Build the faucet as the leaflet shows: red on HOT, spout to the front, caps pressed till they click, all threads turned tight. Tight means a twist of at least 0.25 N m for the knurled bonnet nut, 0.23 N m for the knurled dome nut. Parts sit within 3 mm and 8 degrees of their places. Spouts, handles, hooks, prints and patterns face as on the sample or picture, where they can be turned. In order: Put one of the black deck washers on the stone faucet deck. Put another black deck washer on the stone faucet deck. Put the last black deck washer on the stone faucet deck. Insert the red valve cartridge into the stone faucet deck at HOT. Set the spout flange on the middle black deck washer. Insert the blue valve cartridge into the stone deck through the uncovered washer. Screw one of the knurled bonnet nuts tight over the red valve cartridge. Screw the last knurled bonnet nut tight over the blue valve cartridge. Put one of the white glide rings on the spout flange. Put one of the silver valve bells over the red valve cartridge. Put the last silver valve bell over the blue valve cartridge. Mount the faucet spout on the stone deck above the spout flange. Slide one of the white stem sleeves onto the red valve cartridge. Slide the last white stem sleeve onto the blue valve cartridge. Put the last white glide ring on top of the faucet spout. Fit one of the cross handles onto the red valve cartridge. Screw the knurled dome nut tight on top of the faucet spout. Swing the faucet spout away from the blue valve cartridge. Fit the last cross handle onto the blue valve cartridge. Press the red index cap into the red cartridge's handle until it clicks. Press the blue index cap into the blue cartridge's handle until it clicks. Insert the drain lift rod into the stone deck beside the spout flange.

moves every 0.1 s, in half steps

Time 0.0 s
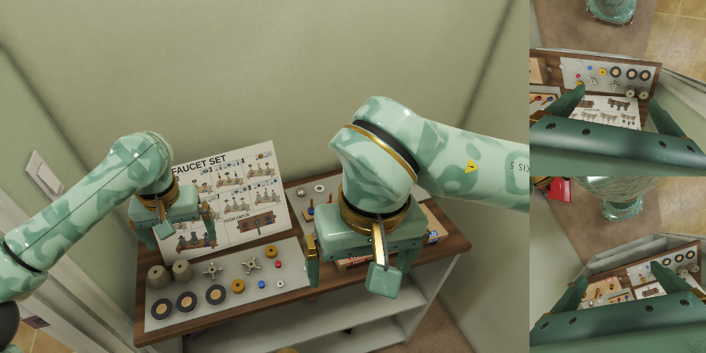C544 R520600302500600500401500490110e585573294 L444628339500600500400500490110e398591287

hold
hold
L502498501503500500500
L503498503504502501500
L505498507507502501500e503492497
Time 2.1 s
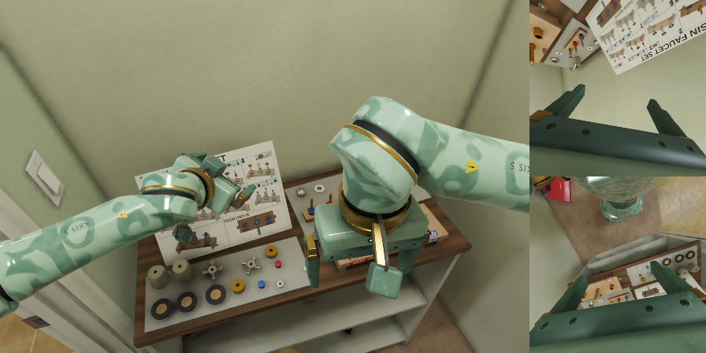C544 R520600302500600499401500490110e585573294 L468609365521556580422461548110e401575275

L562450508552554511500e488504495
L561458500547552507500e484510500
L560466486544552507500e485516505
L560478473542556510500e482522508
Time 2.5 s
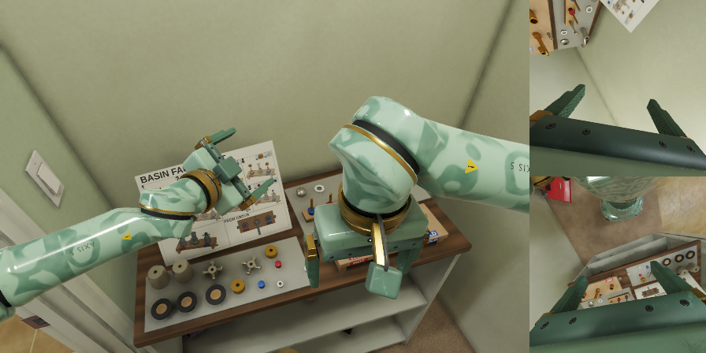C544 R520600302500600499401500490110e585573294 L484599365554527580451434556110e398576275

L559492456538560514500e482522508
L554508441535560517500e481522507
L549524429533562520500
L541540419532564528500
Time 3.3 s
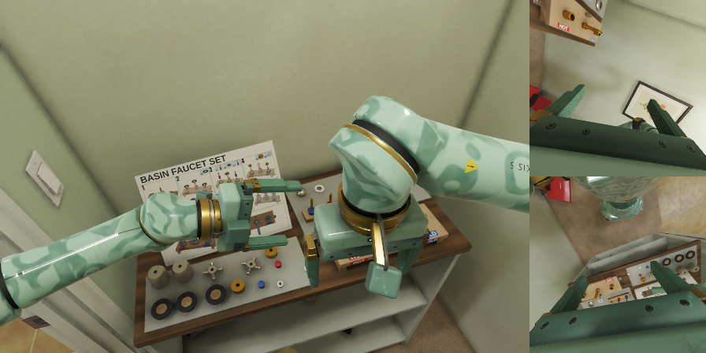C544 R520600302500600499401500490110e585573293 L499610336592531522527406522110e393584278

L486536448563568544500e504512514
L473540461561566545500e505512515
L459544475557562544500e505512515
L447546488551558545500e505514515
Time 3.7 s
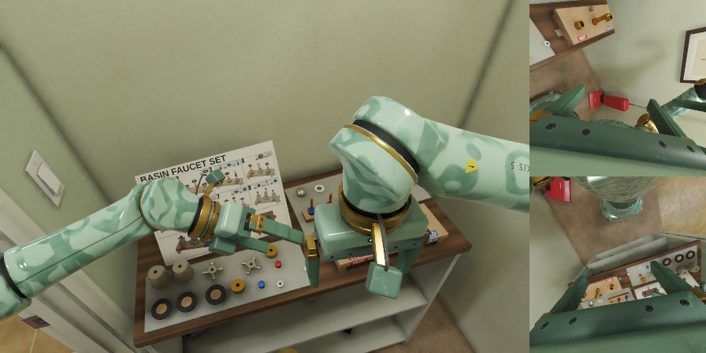C544 R520600302500600500401500490110e585573294 L492620327580560496553428455110e394587281

L436544500546552545500e507512514
L431538512540546545500e508508512
L429532518533542544500e508508512
L426524521527536542500e508508512
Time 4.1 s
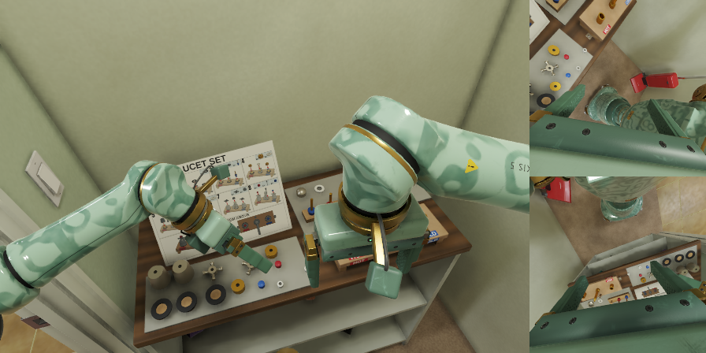C544 R520600302500600500401500490110e585573293 L479628329557582493551459424110e395589284

L427518524523530541500e507512514
L427512526520524538500e505512512
L431506525515520534500e505508510
L436502521509516532500e506506508
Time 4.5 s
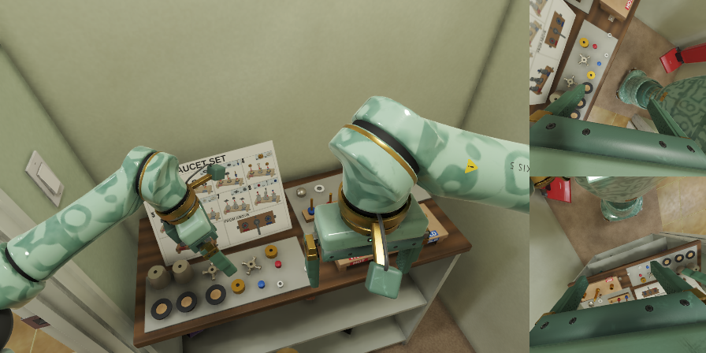C544 R520600302500600500401500490110e585574293 L462631335528596498541486410110e395591286

L442498518506512529500e506506508
L449496516505510525500e503510508
L456494514503506521500e505506507
L461494511503504518500e503506505
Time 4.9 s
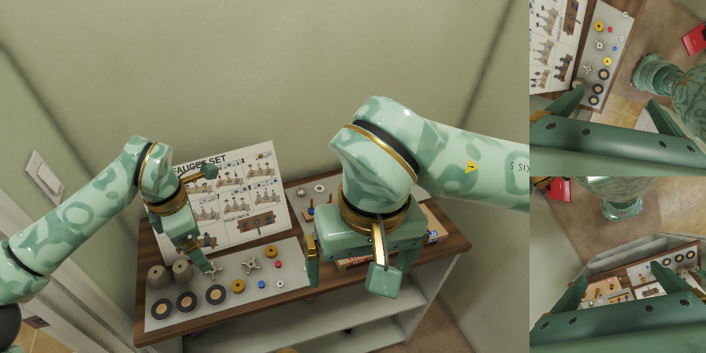C544 R520600302500600500401500490110e585573293 L452630338512599499537495407110e396593287

L468494507503504515500e502504504
L472494505502502513500e502504504
L478494504499500510500e503502503
L483494504499500507500e503502503
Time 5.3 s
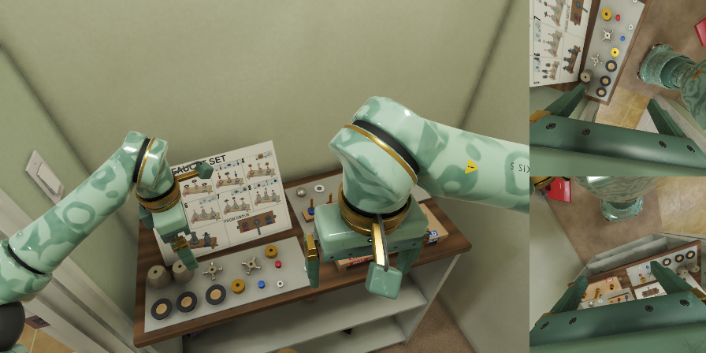C544 R520600302500600499401500490110e585574294 L445629339502600500536499407110e397594288

L489496501500500506500e500500500
L493498499e502502504
hold
hold
hold
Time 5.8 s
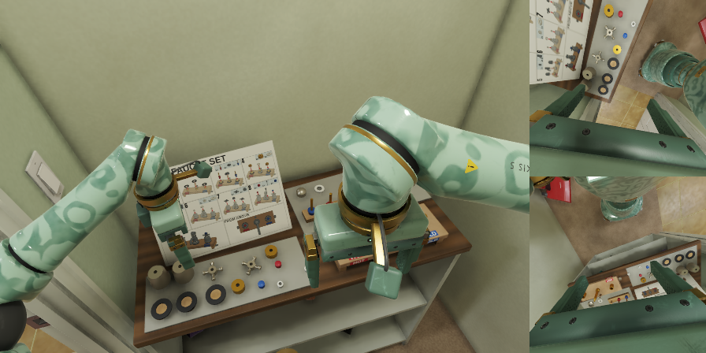C544 R520600302500600500401500490110e585573294 L444628340500600500536500407110e397594289

B501499500
B502496501
B505492501
B508489502
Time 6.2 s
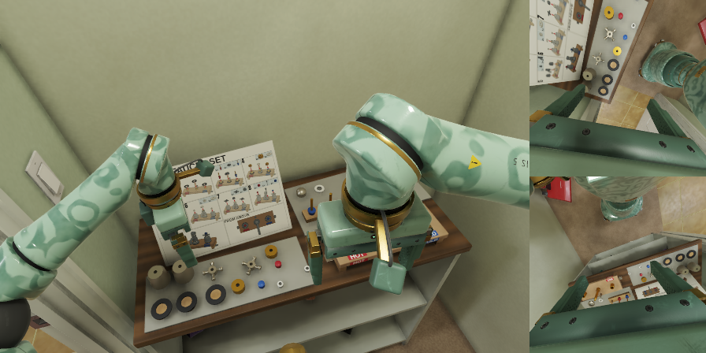C544 R521600303500600500401500489110e586573295 L446628341500600500536500407110e398594290

B510485503
B512481503
B514478504
B516475504
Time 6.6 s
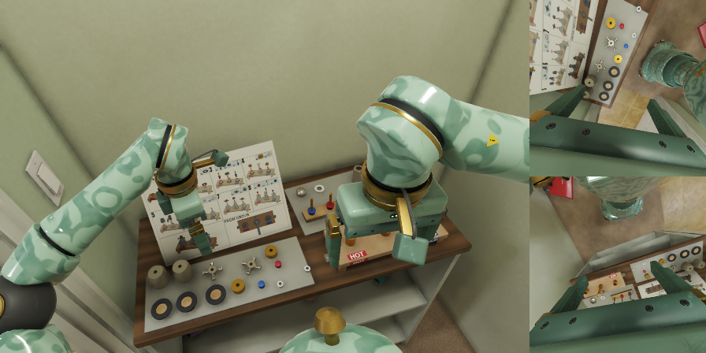C544 R528600310500600500401500488110e593573302 L453628347500600500537500407110e405594294

B518472505
B520469505
B522466506
B523464506
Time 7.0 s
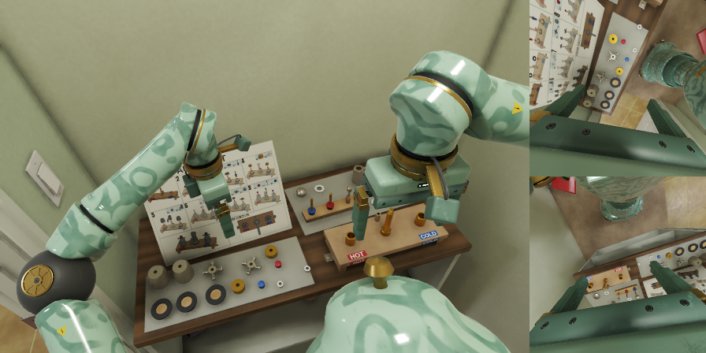C544 R538600319500600500401500487110e604573313 L462628355500600500539500408110e416594303

B524463507
B525462507
B526460507
B527459507
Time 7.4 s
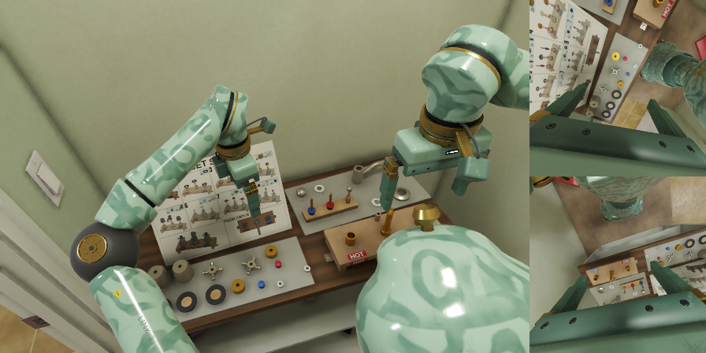C544 R553600335500600500401500485110e617573328 L476628368500600500541500409110e429594314

B527459507
B526459507
B526459507
B526460507
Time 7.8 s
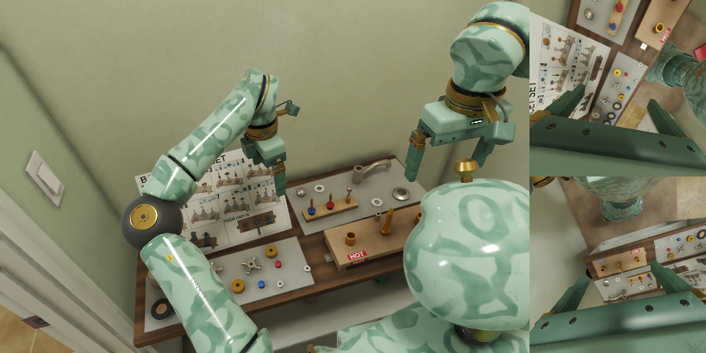C544 R565600347500600499401500483110e631573344 L488628380500600500542500409110e444594326

B526461507
B525462507
B523464506
B522466506
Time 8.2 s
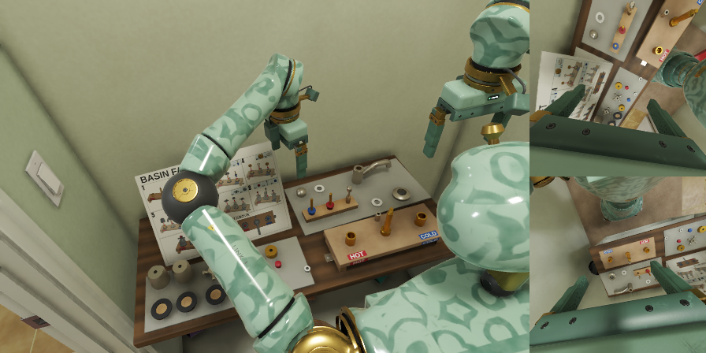C544 R580600363500600499402500481110e644573359 L501628393500600500544500410110e457594337

B521468505
B519471505
B517474505
B515477504
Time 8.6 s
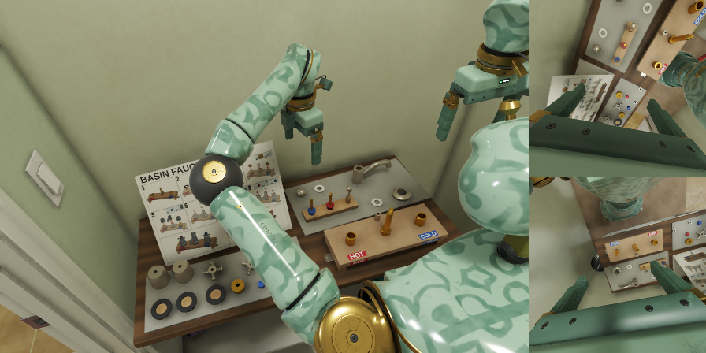C544 R589600373500600499402500479110e654573371 L510628403500600500546500411110e467594346

B513480503
B510484503
B508487502
B506491501
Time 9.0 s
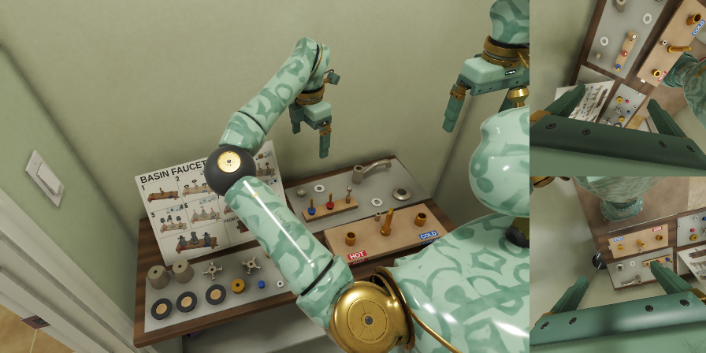C544 R594600379500600499402500478110e659573377 L515628408500600500546500411110e473594351

B503495501
hold
hold
hold
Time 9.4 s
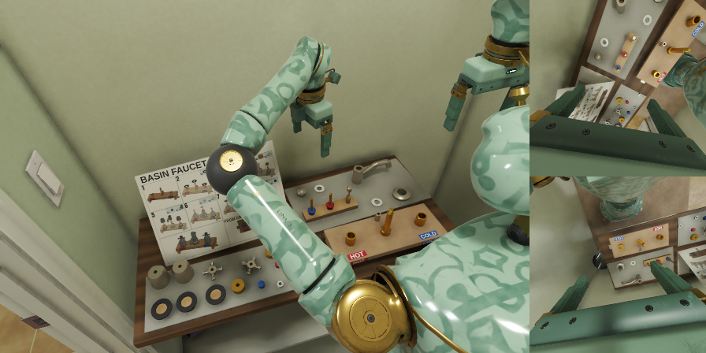C544 R594600379500600499402500478110e660573379 L515628408500600500547500411110e474594352

hold
hold
hold
hold
R501494498 L501494498
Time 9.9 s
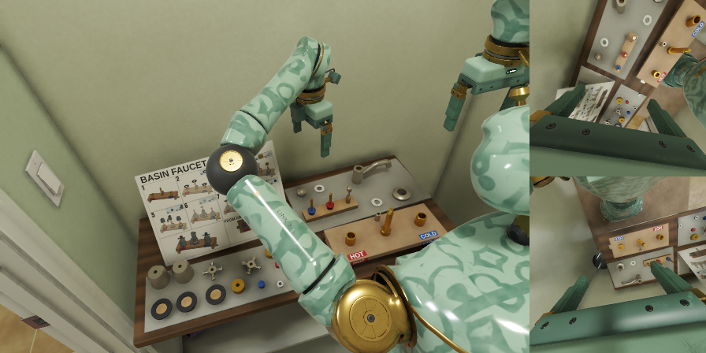C544 R594600379500600499402500478110e660573379 L515628408500600500547500411110e474594352

R501488498 L501488498
R500484500 L501484498
R500486500 L497486497
R501496508500506500500 L488498492
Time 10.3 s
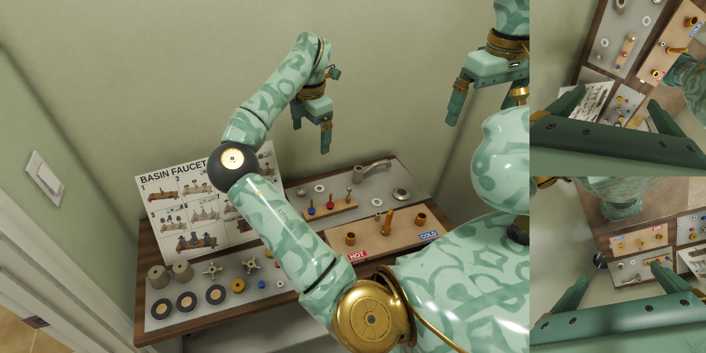C544 R594597380500600499402499479110e660572377 L515626408500600500546500411110e474593351

R500504518500512500500 L475512483
R501512535500520500500 L454526471
R503518548500528500500 L436536458
R505520558501532498500 L426544451
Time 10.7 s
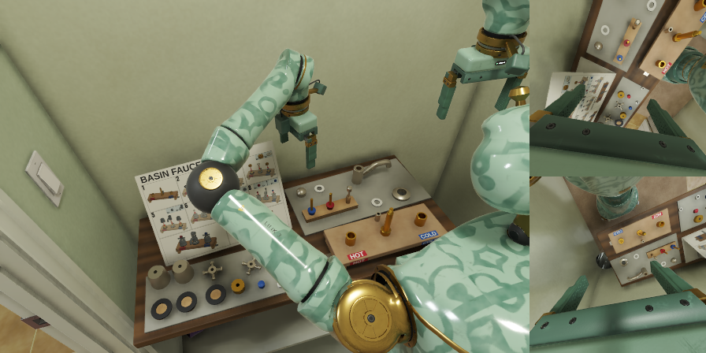C544 R595600387499600499400499493110e660574379 L506631402500600501546500411110e465597345

R504520562501534498460 L423546449
R503522564503536500500 L421548447
R503524564502536501500 L421548447
R504522562500536500500 L421546447
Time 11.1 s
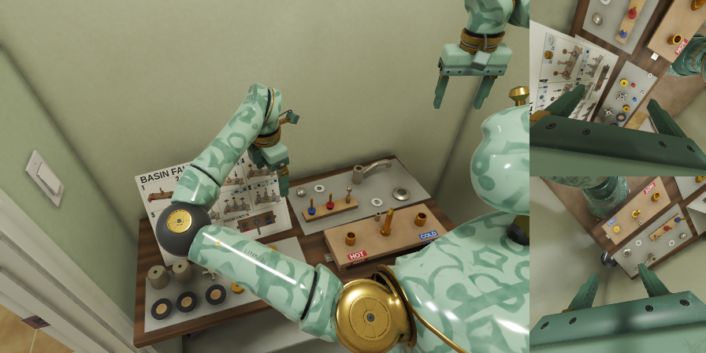C544 R595605401500600499402500519070e659577382 L489642391501600501547500411110e453605330

R506522563501534498500 L421546447499500502460
R504522562503534500500 L421546447
R504522562503536500500 L421546447
R506522561502534501500 L421546447
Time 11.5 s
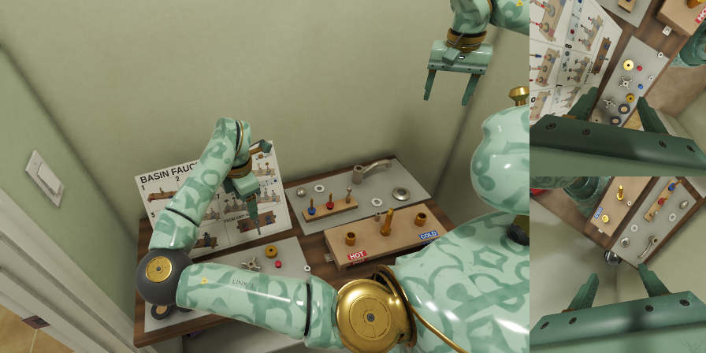C544 R596610415500600500411500545070e656580386 L472652379500600500546500411070e446613313

R505520555502530501500 L421546447
R503514540501524498500 L421546447
R502510525501516498500 L421546447
R501512511 L422548446
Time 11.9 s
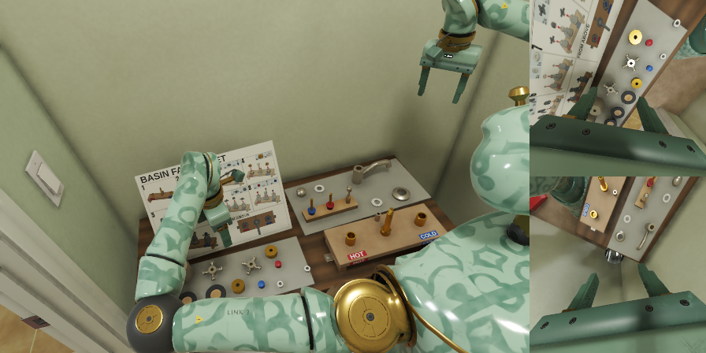C544 R596614424500600500421500561070e653582388 L452664366501600500546500411070e443622297

R500516503 L422548446
R501518498 L421546447
R501518498 L421546447
L421546447
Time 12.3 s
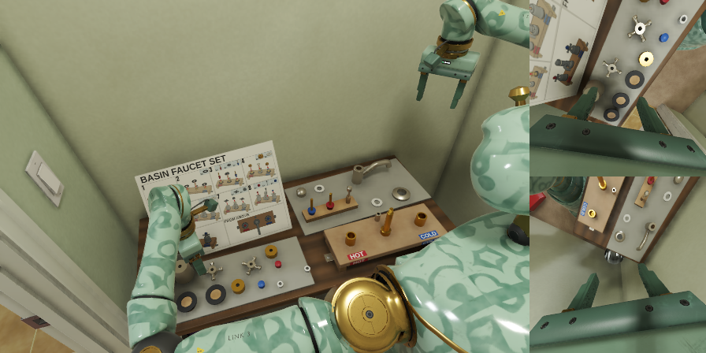C544 R597618425500600500421500561070e655585389 L435674355501600500546500411070e444628285

L421548447
L421546447
R501500498 L423546449e511518472
L424544450e507516480
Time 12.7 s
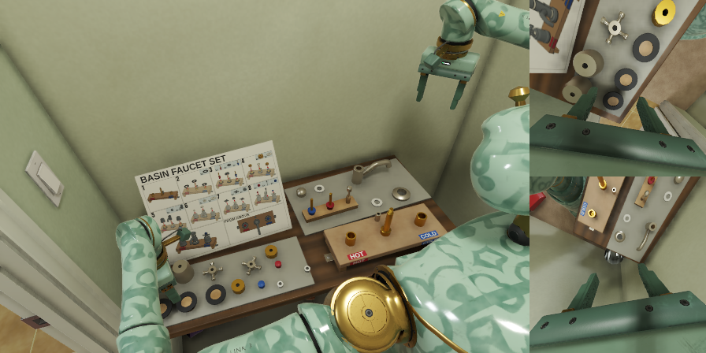C544 R597618425500600500420500561070e655585390 L418685344501600500546500411070e446632277

L430540455e505512488
L448530465
L467520480
L485512490
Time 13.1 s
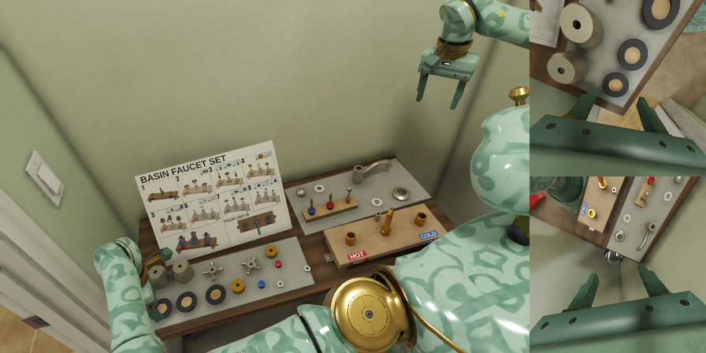C544 R597618424500600500420500561070e655585390 L409690337501600500546500411070e447633275

L497510497
L500512500
L500516500
L500512500
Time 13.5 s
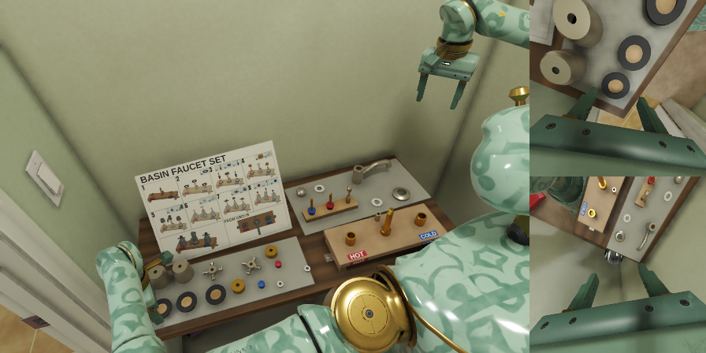C544 R597618425500600500420500561070e655585390 L408694337500600500547500411070e447634276

L502506501
L503504500
hold
L500502500
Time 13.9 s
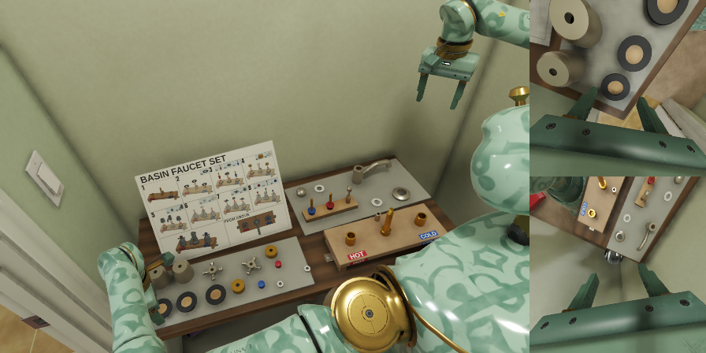C544 R597618425500600500420500561070e655585390 L408695337500600500546500411070e447634276

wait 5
L501498498
hold
hold
hold
L503502503
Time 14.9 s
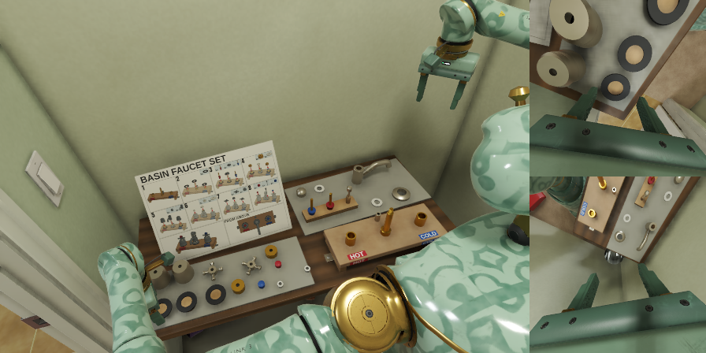C544 R597618425500600500420500561070e655585390 L408695337500600500547500411070e447634276

L505508507
L503518508499500502500
L502526507
L502522504
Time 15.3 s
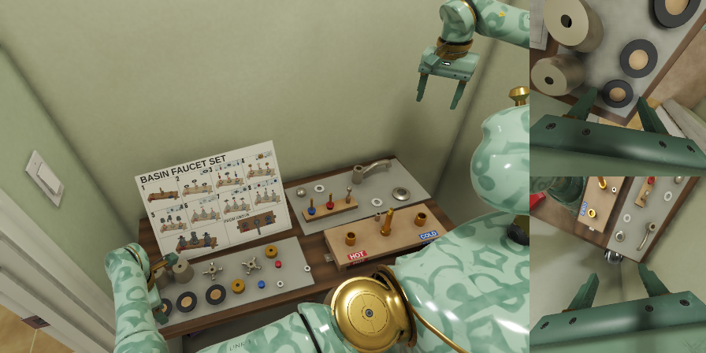C544 R597618425500600500420500561070e655585390 L409699339500600500547500411070e446633277

L502514501
L501506498
hold
hold
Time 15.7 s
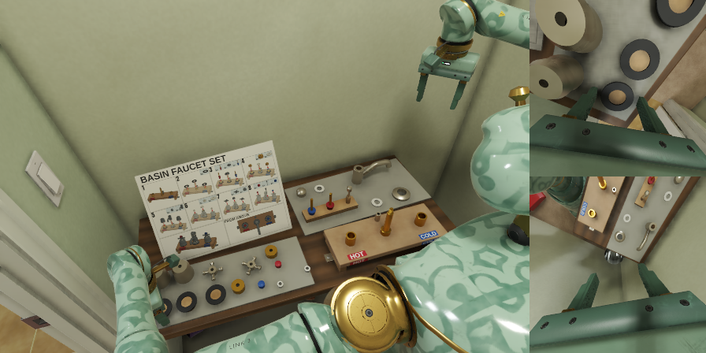C544 R597618425500600500420500561070e655585390 L409701339500600500547500412070e446633278

L500498500500500500478
hold
hold
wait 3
L501492498
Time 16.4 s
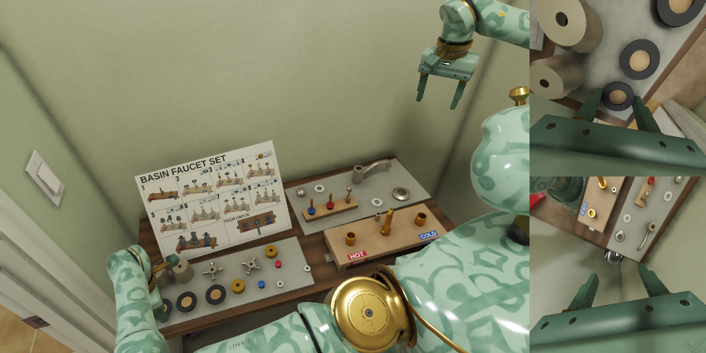C544 R597618425500600500420500561070e655585390 L409701339500600500547500412054e446633278

L501484498
L500482500
L502482501
L513484506
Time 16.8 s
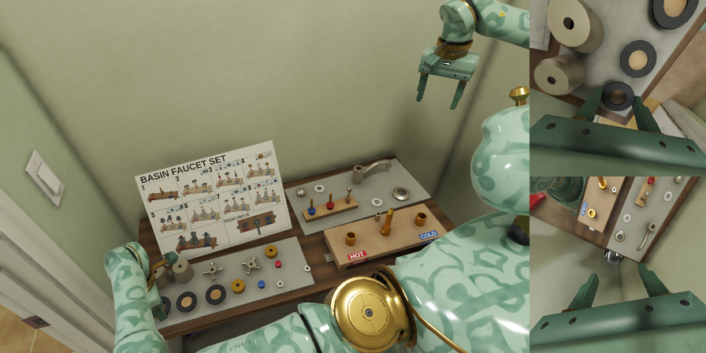C544 R597618425500600500420500561070e655585390 L409697339500600500547500412054e446633277

L528484514
L550476525499500502500
L569466536
L582462542499500502500
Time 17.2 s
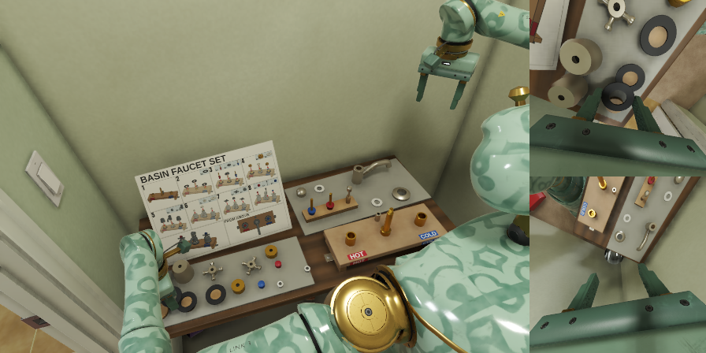C544 R597618425500600500420500561070e655585390 L419692344498600499547500412054e446632277

L588460542499500502500e497496519
L590458543499500502500e495496524
L591458542499500502500
L591458539499500502500
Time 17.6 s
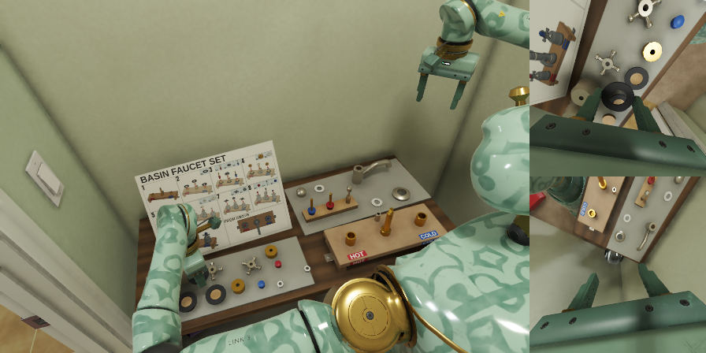C544 R597618425500600500420500561070e655585390 L438683354496600498547500412054e445630282

L592460537499500502500
L596466536499500502500
L599476533499500502500
L600484531499500502500
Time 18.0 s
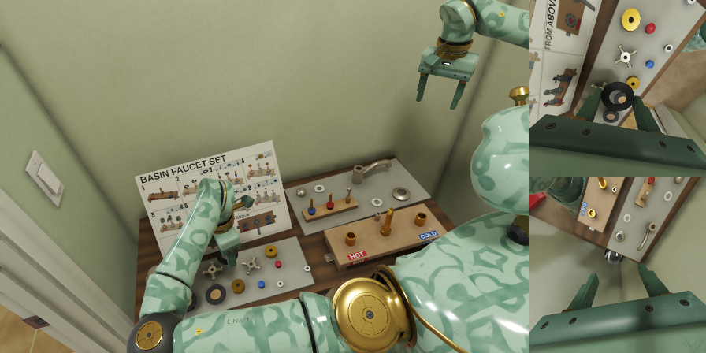C544 R597618425500600500420500561070e655585390 L456677361494600497547500412054e443625293

L603492528499500502500
L605498525499500502500e504468581
L606500521499500502500
L606498518499500502500
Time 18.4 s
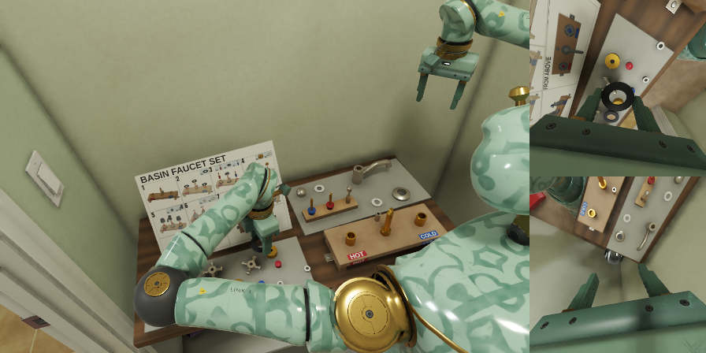C544 R597618425500600500420500561070e655585390 L480676367491599496547500412054e444619310

L609500515
L609500512499500502500
L608500509
L608498507499500502500
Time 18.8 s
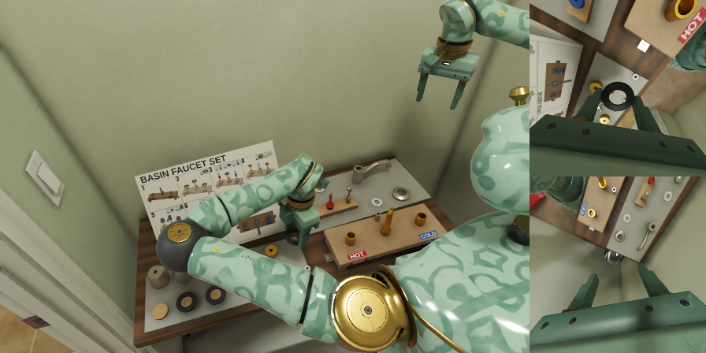C544 R597618425500600500420500561070e655585390 L501676370489599495547500412054e451615331

L608498504
L606500502499500502500
L599500502
L574500500
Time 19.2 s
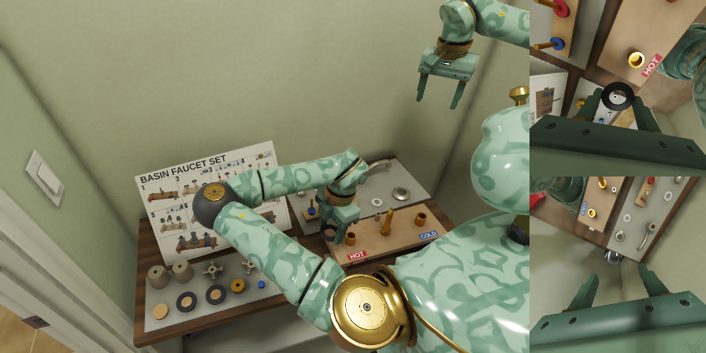C544 R597618425500600500420500561070e655585390 L525676371487599493547500412054e464614351

L547500501498500499500
L523504501
L508508499
L501512498
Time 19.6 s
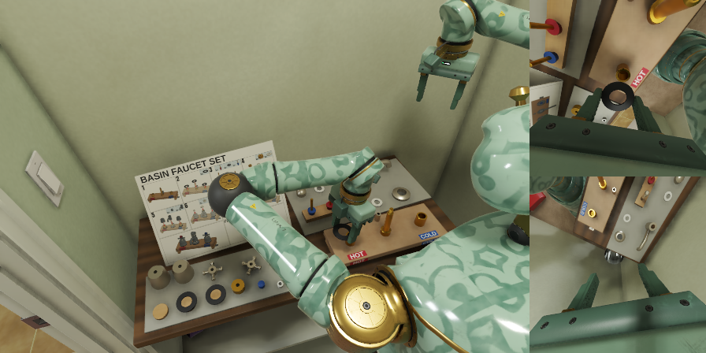C544 R597618425500600500420500561070e655585390 L532676371487599493547500412054e469615356

L500514500
L500512500
L500508500
hold
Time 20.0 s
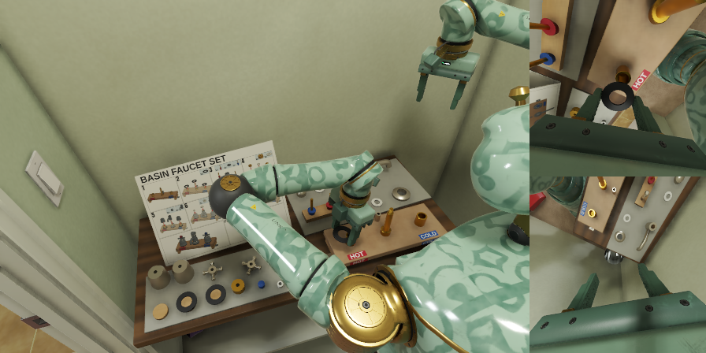C544 R597618425500600500420500561070e655585390 L532679371487599493547499412054e469617357

L500500497
L500500497
hold
hold
hold
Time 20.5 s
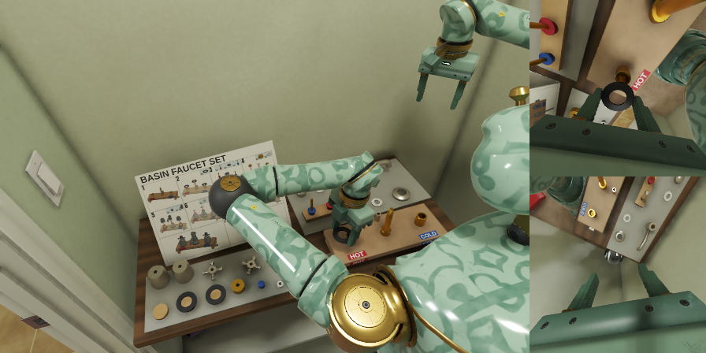C544 R597618425500600500420500561070e655585390 L532679371487599493547499412054e469617357

L506500502
L512502505
L520506507
L528508511
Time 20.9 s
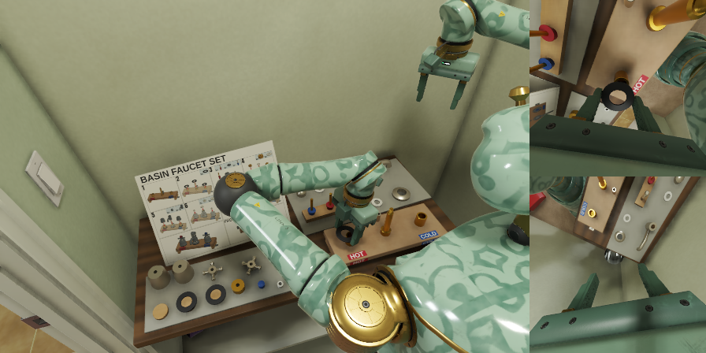C544 R597618425500600500420500561070e655585390 L534680372487599493547499412054e471618359

L528508511
L523508510
L513506506
L506504502
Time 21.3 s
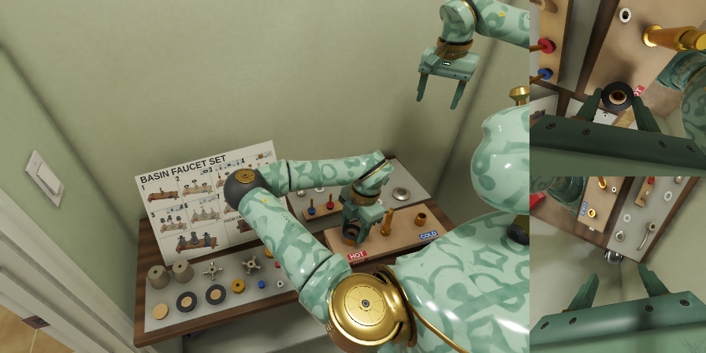C544 R597618425500600500420500561070e655585390 L539682375487599493547499412054e476619362

hold
hold
L500500500502500501500
hold
